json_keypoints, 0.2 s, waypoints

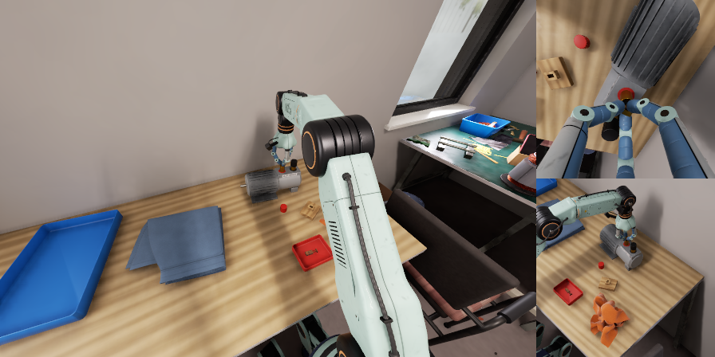R 553 -245 164, 4 -1 -100, 94 -33 4, 6, tips 0 -10 146, 9 5 146, -10 6 146. Base. Head -34 40. Camera 54 163 608, 64 -42 -64, -55 -83 0
{"arm": {"points": [548.0, -243.6, 283.7, 540.6, -240.5, 163.3, 564.8, -249.0, 164.3], "thumb": [0.0, -9.8, 145.6], "index": [9.2, 5.3, 146.5], "middle": [-10.4, 6.0, 146.0]}, "base": [0.0, 0.0, 0.000], "head": [-0.586, 0.699]}

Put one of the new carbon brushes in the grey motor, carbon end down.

{"arm": {"points": [548.1, -243.6, 279.4, 543.3, -241.4, 159.1, 562.1, -248.0, 159.9], "thumb": [0.0, -6.7, 144.2], "index": [1.2, 2.7, 142.4], "middle": [-3.6, 3.3, 143.1]}}
